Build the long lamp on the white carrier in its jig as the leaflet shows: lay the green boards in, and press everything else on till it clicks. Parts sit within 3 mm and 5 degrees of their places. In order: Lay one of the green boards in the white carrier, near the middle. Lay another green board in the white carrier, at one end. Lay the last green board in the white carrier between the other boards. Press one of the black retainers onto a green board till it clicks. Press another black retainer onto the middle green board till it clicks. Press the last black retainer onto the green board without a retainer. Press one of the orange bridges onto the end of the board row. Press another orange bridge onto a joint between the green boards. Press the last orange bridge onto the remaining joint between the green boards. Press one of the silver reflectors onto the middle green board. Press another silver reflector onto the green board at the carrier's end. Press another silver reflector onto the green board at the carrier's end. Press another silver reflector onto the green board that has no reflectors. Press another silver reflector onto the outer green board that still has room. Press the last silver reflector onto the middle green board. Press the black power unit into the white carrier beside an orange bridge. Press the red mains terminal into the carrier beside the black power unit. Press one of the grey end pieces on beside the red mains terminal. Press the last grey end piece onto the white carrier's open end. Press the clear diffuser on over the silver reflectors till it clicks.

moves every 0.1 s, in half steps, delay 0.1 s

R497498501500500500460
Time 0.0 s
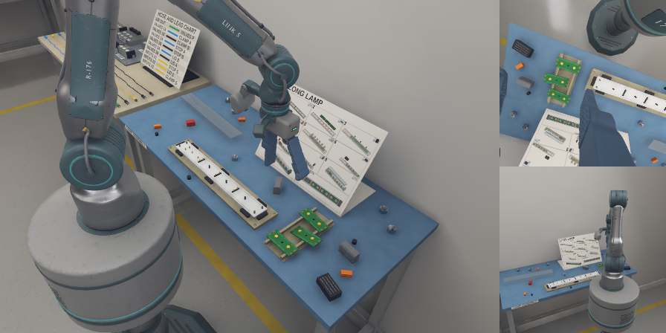C540 R518642425501600500432500573090e443520411

R507514504502488501460
R524538510503470504460
R542566514505452504476
R556586518504438506500
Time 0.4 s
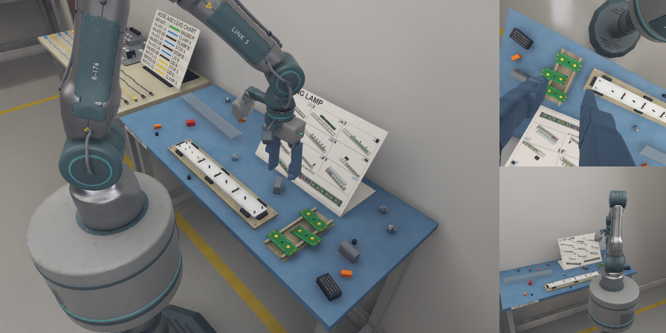C540 R521648427499600502421498562047e449521412

R558596517504432506500
R557600519504428506500
R554602517503428508500
R554604517501428507500
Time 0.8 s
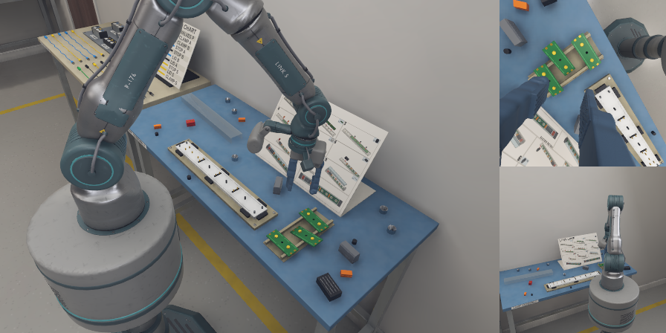C540 R535670431491600501401491514047e473534417

R555604516499428506500
R550604516499428506500
R540594513497438505500
R526576506496450503500
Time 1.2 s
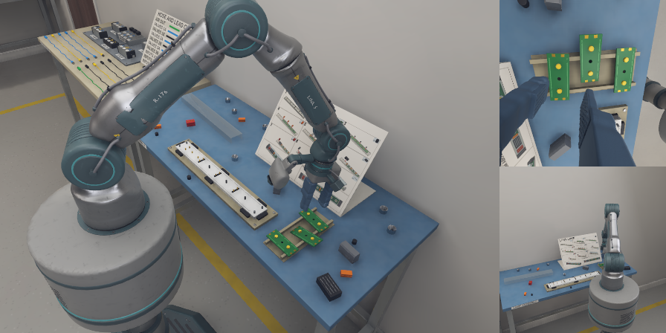C540 R546693434485599494409484461047e494553424

R513546502498468499500
R502516501
hold
hold
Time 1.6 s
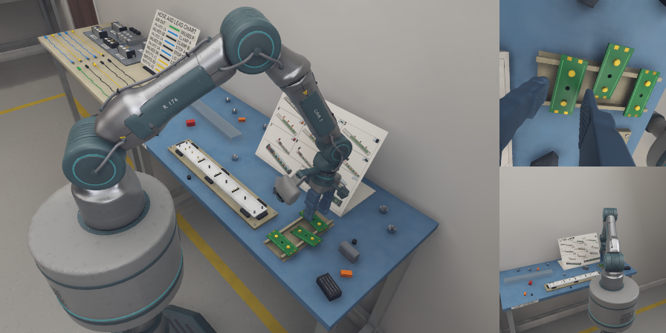C540 R549702435486598490418483445047e501563427

R499498502500500500500
hold
R498498499
R497504496
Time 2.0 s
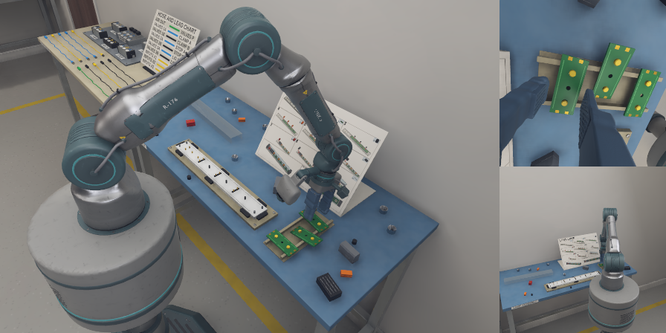C540 R549702435486598490418483445047e501563427

R496512494
R497522496
R498524499
R499518502
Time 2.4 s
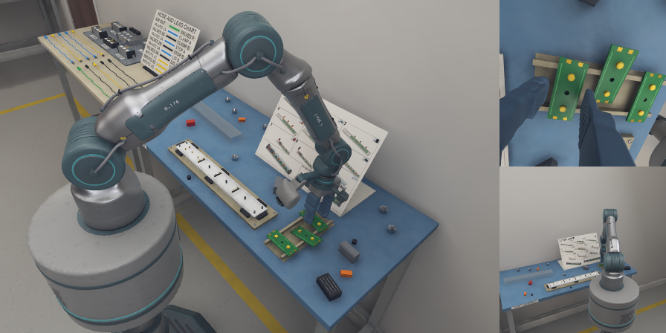C540 R549706434486598490418483445047e502565427

R501508503
hold
hold
R497498501500500500460
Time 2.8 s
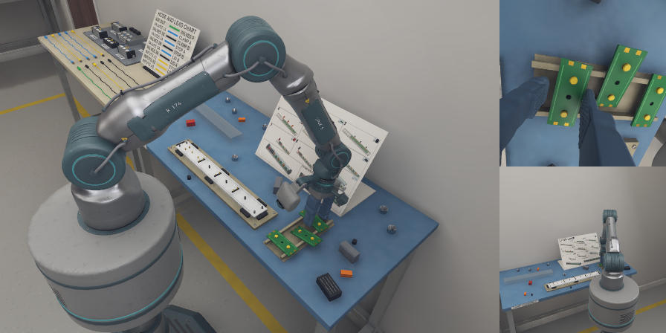C540 R550708435486598490418483445047e504568428

R497498501500500500460
R498498499500500500460
R496498498500500500490
R496498498500500500490
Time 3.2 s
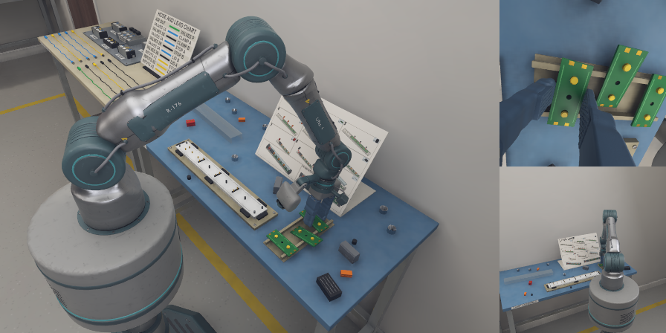C540 R550708435485598490418482445039e504568428

R497498501500500500490
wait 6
R496496500
R494496499
hold
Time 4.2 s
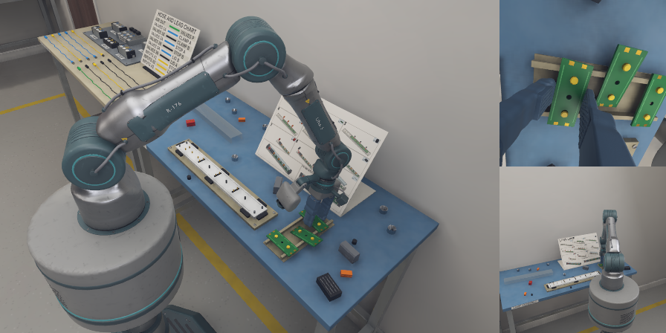C540 R550708435485598490418482445039e504568428

hold
R497492501
R497480501
R494468504
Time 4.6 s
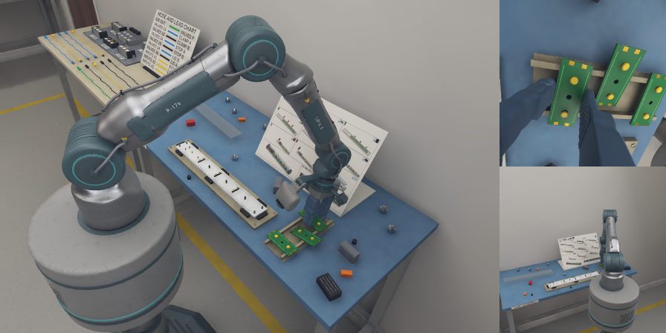C540 R549707435485598490418482445039e504568428

R475464515
R451468532500498500500
R426472551
R408476564500496500500
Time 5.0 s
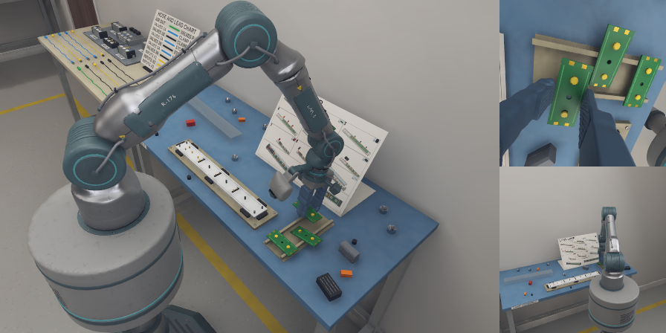C540 R542701439486599490419483444039e499561429

R400480567
R400484569499496502500
R400488569501496503500
R400490569
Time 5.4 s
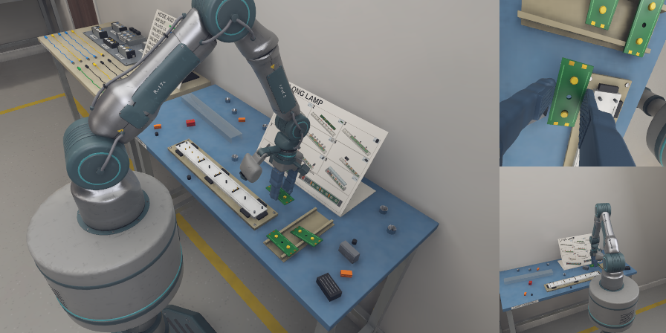C540 R521697454487598489420483442039e488552439

R400490569502498501500
R400492569502496501500
R400492569
R400494569501498503500
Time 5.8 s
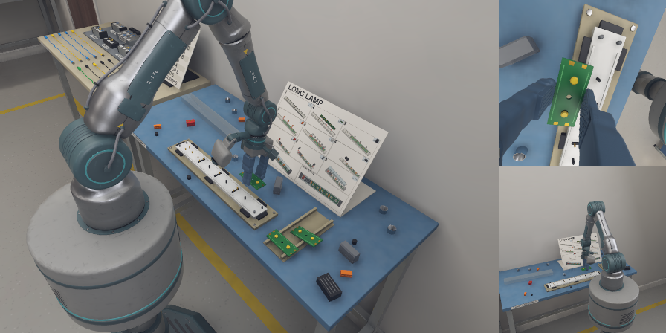C540 R500696470487599489421483441039e476547450

R401494572501496503500
R401498572502496501500
R400502569502498501500
R404508564501498503500
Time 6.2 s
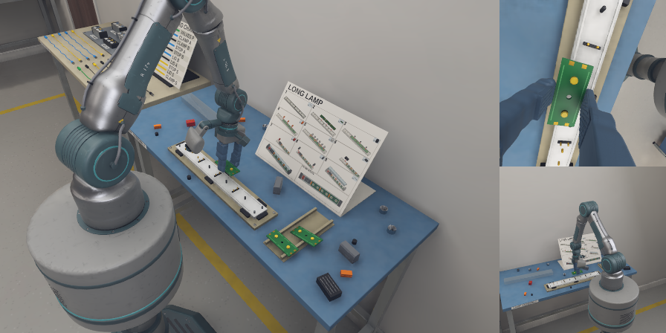C540 R478695485488599489423483439039e463545460

R424518552501498503500
R448524537
R475516519504498502500
hold
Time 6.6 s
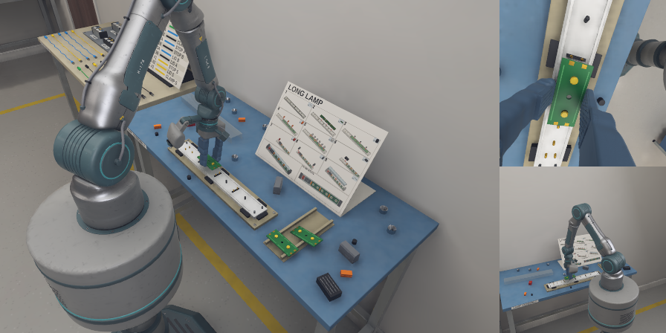C540 R464700495487598488424482438039e454548470

R499498497
hold
hold
hold
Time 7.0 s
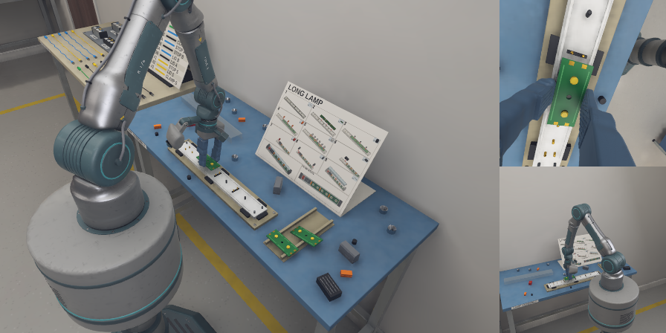C540 R464700496487599489424483437039e454548471

R502498496
R504498495
hold
hold
hold
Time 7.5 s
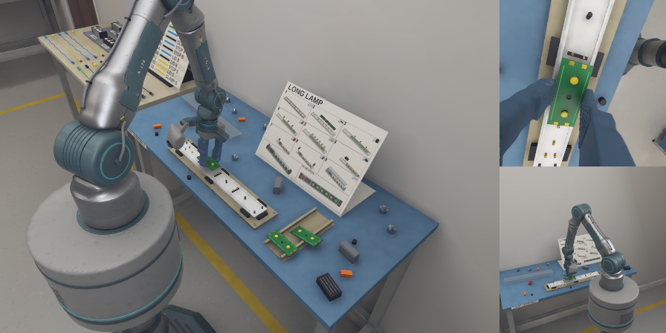C540 R464700495487599489424483437039e454549470

R500506496
R501516494
R502520496
R501518498
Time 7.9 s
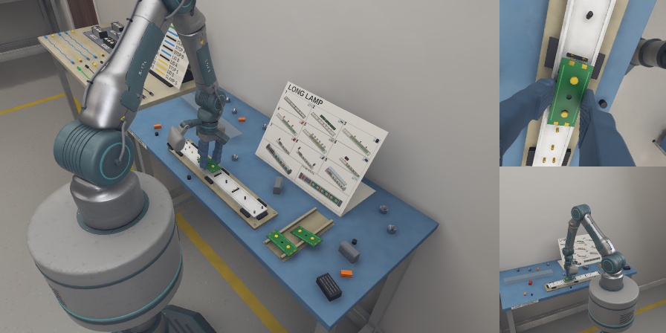C540 R464703495487598489424483437039e455550471

R499510497
hold
hold
R497502496499500502510
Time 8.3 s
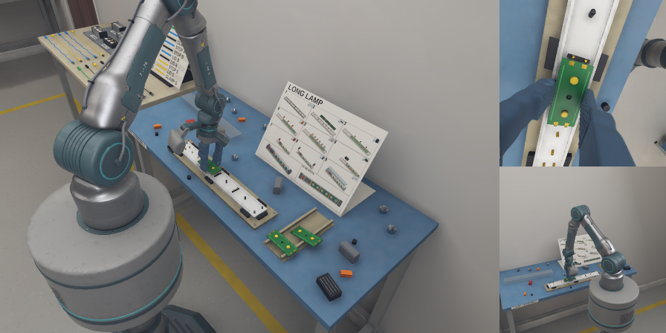C540 R464704495487599490424484437039e456551473

R497502496499500502506
hold
R501504498
hold
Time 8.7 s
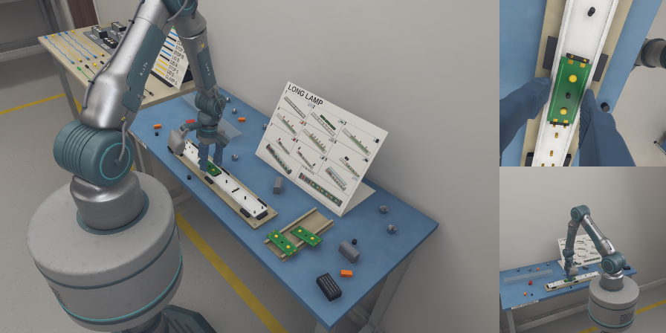C540 R464705495487599490424483437044e456552473

hold
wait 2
R497496496
R495488496
R497470496
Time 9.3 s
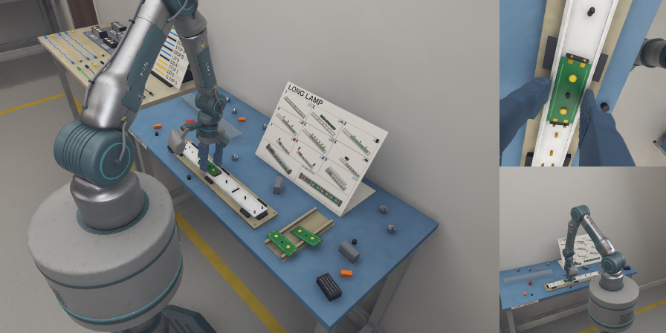C540 R464704495487599489424483437045e456552473

R499454497
R497466496
R499486497
hold
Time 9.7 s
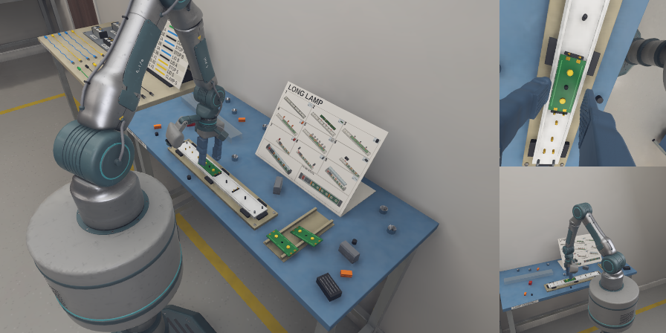C540 R464698494487599489424483437045e453547469

hold
R520494477498502499503
R542490454496502498500
R564488433497502496500
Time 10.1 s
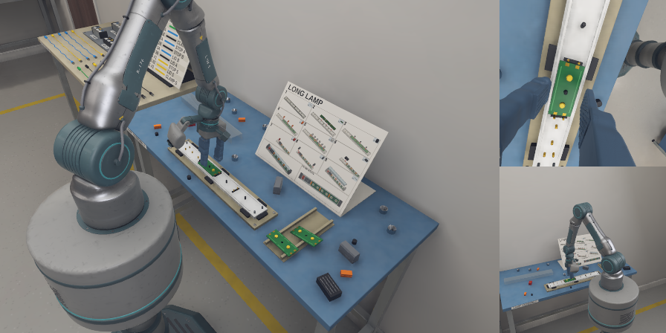C540 R467697492487598488424483438045e454546468

R576488421495500496500
R581488415494500495500
R583490416494502495500
R583490416492502494500
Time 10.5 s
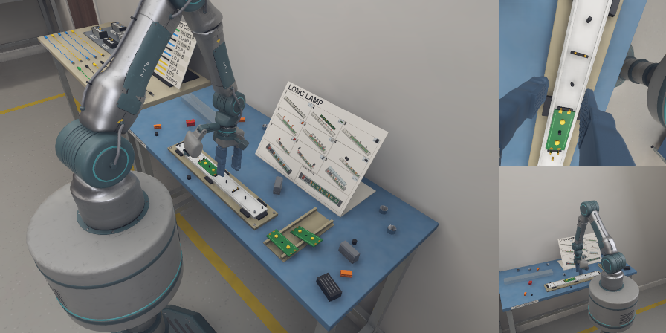C540 R483695475489598486423483439048e463544459

R583492416492500494500
R583494416493500492500
R583494416493500492500
R581494415494502495500
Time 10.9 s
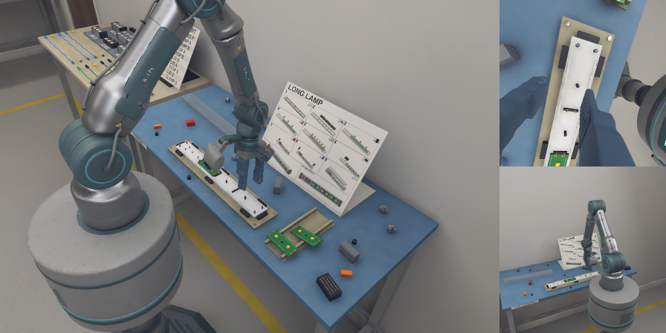C540 R501694457493598482422483440048e473544448

R581496415494502495500
R582498418492500494500
R582500418492500494500
R582500418492500494500
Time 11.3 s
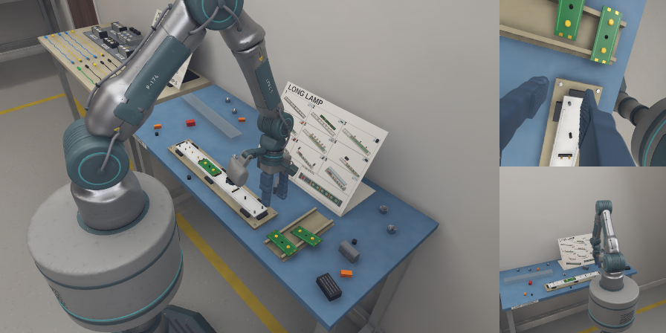C540 R519694439495597478421483442048e482546437

R582502418493502492500
R581506417492502494500
R576512421492500494500
R561520439494500495500
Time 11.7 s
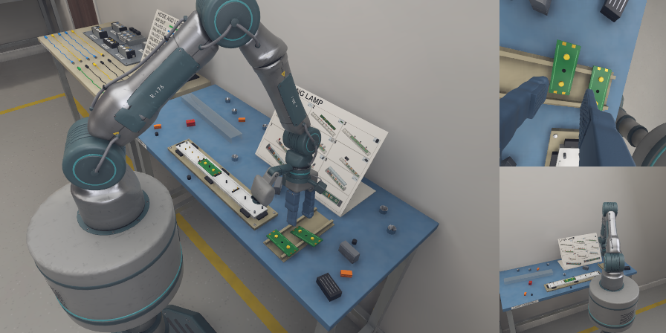C540 R537695421498596474419482443048e491550427

R541522458495500496500
R519514478
R505504494497500496500
hold
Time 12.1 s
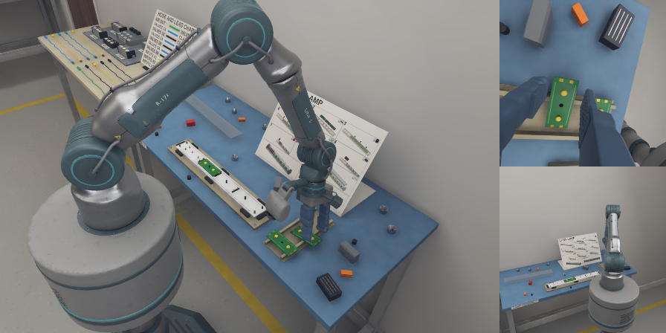C540 R545699413499596471419483444048e497556422

hold
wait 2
R496496503
hold
hold
